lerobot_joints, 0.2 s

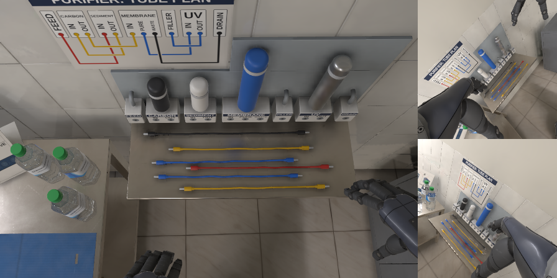R joints 19 93 -45 83 75 -89 24, 524 5 544, 3 23 -97, 79 59 16, 96, tips 15 -12 123, 21 106 124, 4 106 125, -13 107 122, -28 104 102. L joints 88 102 -25 114 110 -112 39, 303 303 555, 0 0 -100, -100 0 0, 96, tips 15 12 123, 21 -106 124, 4 -106 125, -13 -107 122, -28 -104 102. Torso joints 770. Base. Camera 375 246 1212, 31 10 -95, 30 -95 0
{"right_j1.pos": 19.0, "right_j2.pos": 92.8, "right_j3.pos": -44.7, "right_j4.pos": 82.7, "right_j5.pos": 75.0, "right_j6.pos": -88.9, "right_j7.pos": 24.3, "right_grip.pos": 100, "right_thumb_x.pos": 14.9, "right_thumb_y.pos": -12.0, "right_thumb_z.pos": 123.1, "right_index_x.pos": 21.1, "right_index_y.pos": 105.6, "right_index_z.pos": 124.2, "right_middle_x.pos": 3.9, "right_middle_y.pos": 106.3, "right_middle_z.pos": 125.3, "right_ring_x.pos": -12.6, "right_ring_y.pos": 106.7, "right_ring_z.pos": 121.6, "right_little_x.pos": -28.1, "right_little_y.pos": 104.4, "right_little_z.pos": 102.2, "left_j1.pos": 87.9, "left_j2.pos": 101.9, "left_j3.pos": -24.5, "left_j4.pos": 113.8, "left_j5.pos": 110.1, "left_j6.pos": -111.6, "left_j7.pos": 38.6, "left_grip.pos": 100, "left_thumb_x.pos": 15.0, "left_thumb_y.pos": 12.0, "left_thumb_z.pos": 123.1, "left_index_x.pos": 21.1, "left_index_y.pos": -105.6, "left_index_z.pos": 124.2, "left_middle_x.pos": 4.0, "left_middle_y.pos": -106.2, "left_middle_z.pos": 125.3, "left_ring_x.pos": -12.6, "left_ring_y.pos": -106.9, "left_ring_z.pos": 121.5, "left_little_x.pos": -28.2, "left_little_y.pos": -104.4, "left_little_z.pos": 102.2, "t1.pos": 770.0, "forward.pos": 0.0, "left.pos": 0.0, "turn_left.pos": 0.0}

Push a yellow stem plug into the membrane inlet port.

{"right_j1.pos": 18.8, "right_j2.pos": 93.3, "right_j3.pos": -44.5, "right_j4.pos": 82.0, "right_j5.pos": 75.2, "right_j6.pos": -89.1, "right_j7.pos": 24.1, "right_grip.pos": 100, "right_thumb_x.pos": 14.9, "right_thumb_y.pos": -12.0, "right_thumb_z.pos": 123.1, "right_index_x.pos": 21.1, "right_index_y.pos": 105.6, "right_index_z.pos": 124.2, "right_middle_x.pos": 3.9, "right_middle_y.pos": 106.3, "right_middle_z.pos": 125.3, "right_ring_x.pos": -12.6, "right_ring_y.pos": 106.7, "right_ring_z.pos": 121.6, "right_little_x.pos": -28.2, "right_little_y.pos": 104.3, "right_little_z.pos": 102.2, "left_j1.pos": 87.9, "left_j2.pos": 102.6, "left_j3.pos": -24.4, "left_j4.pos": 112.8, "left_j5.pos": 110.2, "left_j6.pos": -111.8, "left_j7.pos": 38.3, "left_grip.pos": 100, "left_thumb_x.pos": 15.0, "left_thumb_y.pos": 11.9, "left_thumb_z.pos": 123.1, "left_index_x.pos": 21.1, "left_index_y.pos": -105.6, "left_index_z.pos": 124.2, "left_middle_x.pos": 4.0, "left_middle_y.pos": -106.2, "left_middle_z.pos": 125.3, "left_ring_x.pos": -12.6, "left_ring_y.pos": -106.9, "left_ring_z.pos": 121.5, "left_little_x.pos": -28.2, "left_little_y.pos": -104.4, "left_little_z.pos": 102.2, "t1.pos": 742.7, "forward.pos": 0.0, "left.pos": 0.0, "turn_left.pos": 0.0}
